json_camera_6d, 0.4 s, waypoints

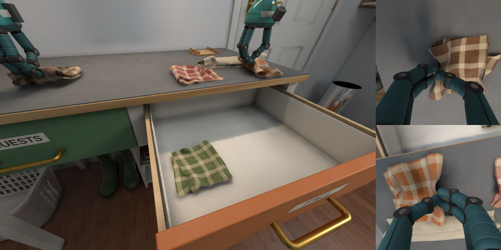R 212 -224 454, 0 78 62, -98 12 -15, 0, tips 0 -3 141, 12 6 144, -12 6 144. L -403 -139 348, -1 78 62, -26 -60 75, 0, tips 0 3 141, 12 -7 145, -12 -7 145. Base. Head -18 38. Camera 323, 0 -79 -62
{"right": {"position": [0.212, -0.224, 0.454], "rotation": [0.194, 0.612, -0.767, -0.981, 0.120, -0.153], "gripper": 0.000, "thumb": [0.000, -0.003, 0.141], "index": [0.012, 0.006, 0.144], "middle": [-0.012, 0.006, 0.144]}, "left": {"position": [-0.403, -0.139, 0.348], "rotation": [-0.965, 0.158, -0.211, -0.264, -0.601, 0.755], "gripper": 0.000, "thumb": [0.000, 0.003, 0.141], "index": [0.012, -0.007, 0.145], "middle": [-0.012, -0.007, 0.145]}, "base": [0.000, 0.000, 0.000], "head": [-0.315, 0.664]}

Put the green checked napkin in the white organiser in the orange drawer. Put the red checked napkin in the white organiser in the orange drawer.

{"right": {"position": [0.244, -0.296, 0.354], "rotation": [0.229, 0.601, -0.766, -0.973, 0.140, -0.182], "gripper": 0.000, "thumb": [0.000, 0.012, 0.133], "index": [0.012, -0.007, 0.137], "middle": [-0.012, -0.007, 0.137]}, "left": {"position": [-0.400, -0.223, 0.290], "rotation": [-0.965, 0.158, -0.211, -0.264, -0.600, 0.755], "gripper": 0.000, "thumb": [0.000, -0.010, 0.133], "index": [0.012, 0.007, 0.137], "middle": [-0.012, 0.007, 0.137]}, "base": [0.000, 0.000, 0.000], "head": [-0.315, 0.664]}
